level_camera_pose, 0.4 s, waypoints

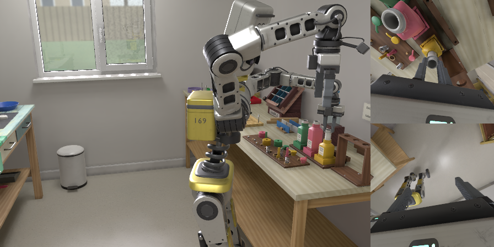R 368 204 920, 0 100 0, -18 0 -98, 110. L 681 506 1587, 0 100 0, 79 0 -61, 25. Base. Camera 1534, 0 28 96, 100 1 0
R592551480500600500482500402110 L670627647500600500579500439025 B500500500

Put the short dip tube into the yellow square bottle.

L670635647500600500579500439022
